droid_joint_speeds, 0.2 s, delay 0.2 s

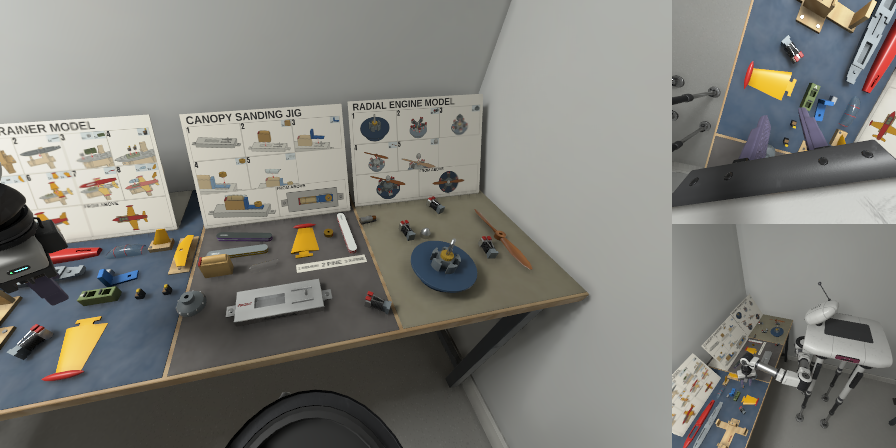R joints -103 107 74 106 83 98 -130, 564 382 152, 6 23 -97, 81 56 18, 40. Torso joints 502. Base. Head -11 43. Camera 251 -16 497, 72 -15 -68, -20 -98 0

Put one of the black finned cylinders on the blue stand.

[0.56, -0.05, 0.58, -1.00, 0.14, 0.29, -0.12, 0.63, 0.000, 0.000, 0.000, 0.00, 0.00, 0.00]
